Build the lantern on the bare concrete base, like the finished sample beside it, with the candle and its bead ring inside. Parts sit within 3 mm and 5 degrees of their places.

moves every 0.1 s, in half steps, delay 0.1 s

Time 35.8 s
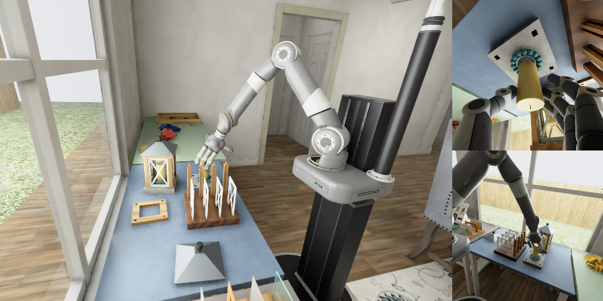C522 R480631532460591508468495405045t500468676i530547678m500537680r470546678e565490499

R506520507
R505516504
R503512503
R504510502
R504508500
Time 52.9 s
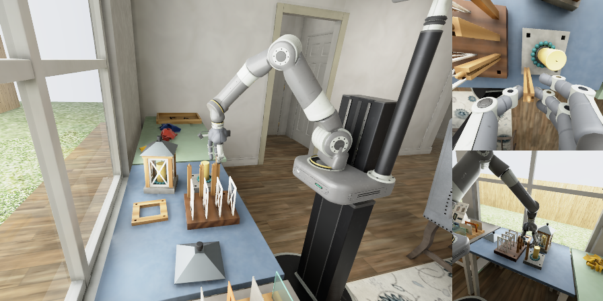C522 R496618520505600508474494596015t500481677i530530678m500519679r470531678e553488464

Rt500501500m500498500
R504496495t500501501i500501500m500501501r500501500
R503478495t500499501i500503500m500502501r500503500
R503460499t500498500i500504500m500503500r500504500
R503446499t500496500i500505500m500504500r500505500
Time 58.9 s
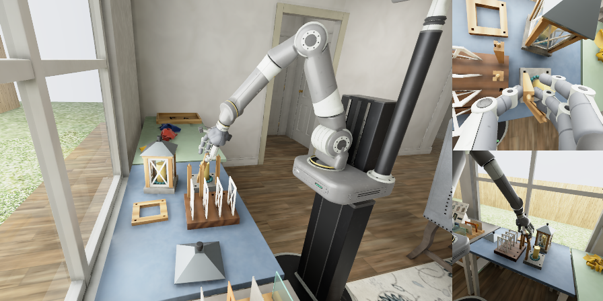C522 R483610506462590521482471594014t500481677i530530678m500518679r470531678e572477458

R494514513
R499512506
R502510501
hold
hold
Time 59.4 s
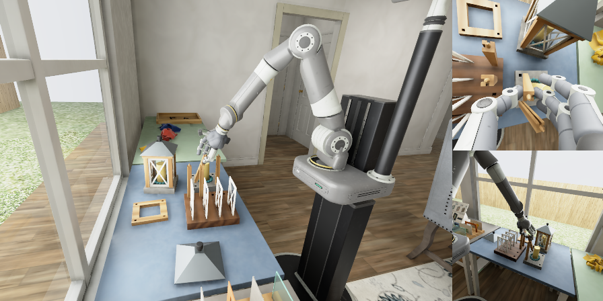C522 R480613509459588523483468593014t500481677i530530678m500518679r470531678e569479461

hold
hold
hold
R504504491499500502500
R506508483498500504500
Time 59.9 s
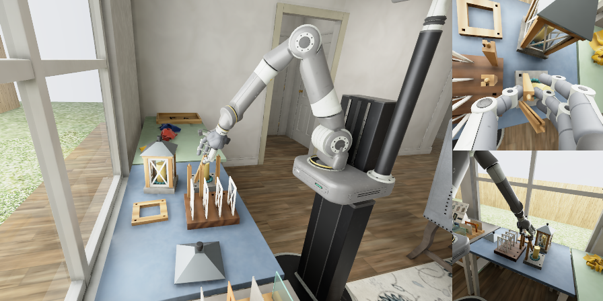C522 R480613509458588523483468593014t500481677i530530678m500518679r470531678e569479462

R506510487
R504510495
R503510499
R503508499
R505506498
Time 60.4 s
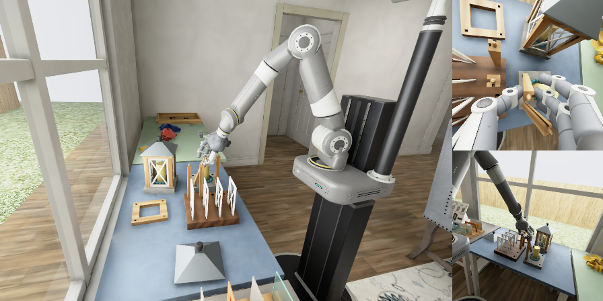C522 R481616506457588522483468593014t500481677i530530678m500518679r470531678e569479462

R508504497
R511502496
R513504495
R515504496
R512502497496500498500
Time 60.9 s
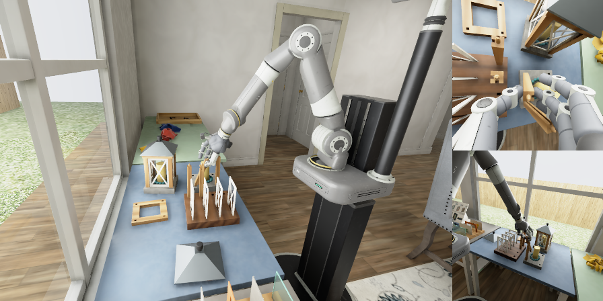C522 R483617505457588522483468593014t500481677i530530678m500518679r470531678e569479463

R490496508491500487500
R463490523485500475500
R450492528483498470500
R451496530483498470500
R454498532485500471500
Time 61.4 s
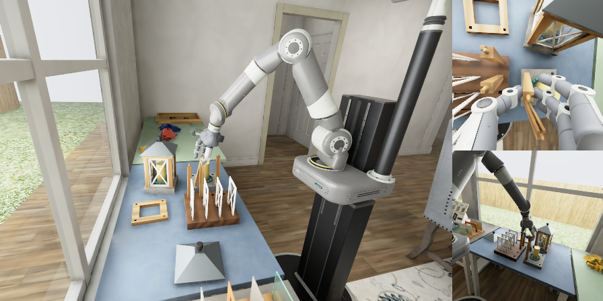C522 R476615509474596511478483596014t500481677i530530678m500518679r470531678e561483463

R458502525485500475500
R472506513491500487500
R490510507
R503510499
R503510499
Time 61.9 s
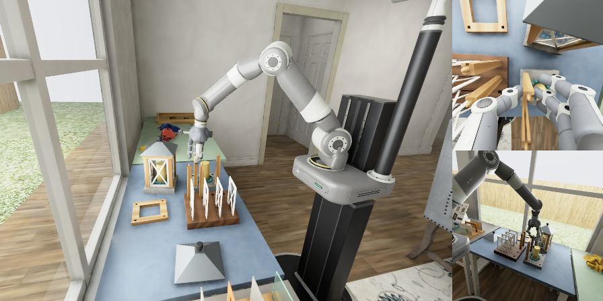C522 R468617514489599503476494597014t500481677i530530678m500518679r470531678e547494467

R502510501
R503508499
hold
R503504499
hold
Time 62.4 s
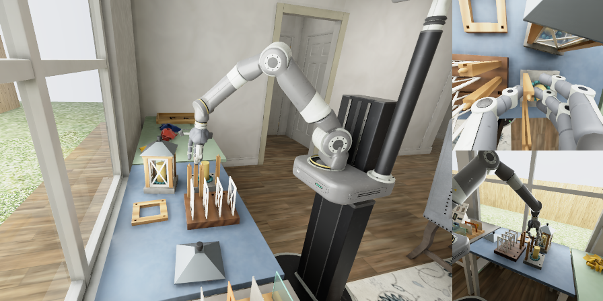C522 R468618514488599503476494597014t500481677i530530678m500519679r470531678e547494467

hold
Rt500500499m500498499
R502498501t500500499m500499500
R502482501t500499500i500501500m500501500r500501500
R503462499t500499500i500503500m500501500r500503500
R505448498t500497500i500504500m500503500r500504500
R506442492t500496500i500505500m500504499r500505500
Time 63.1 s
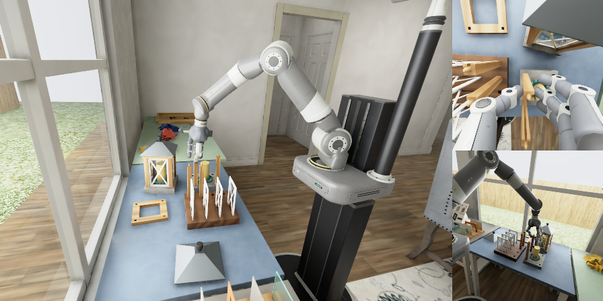C522 R468614514488599503476494597018t500479677i530531678m500521679r470531678e548492467

R514446469498502504500t500487499i500507500m500511499r500507500
R527452442497502507500t500489499i500503500m500509499r500504500
R537464425498500508500i500499500r500499500
R539480421498500508500t500497500i500496500m500502500r500496500
R532506431497500507500i500494500r500494500
